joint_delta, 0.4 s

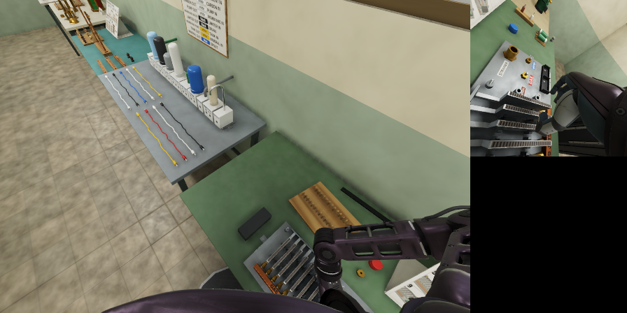R joints 57 58 -126 119 73 -70 -134, 132 -258 123, -8 6 -100, -93 -35 5, 26, tips 13 12 91, 13 65 92, 6 36 63, -9 34 55, -18 32 50. Torso joints 902. Base. Camera 124 1 794, 59 4 -80, 6 -100 0

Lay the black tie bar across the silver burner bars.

R478589583499572647684496t500502500i500497499m500500500r500500500l500501499 B500500500
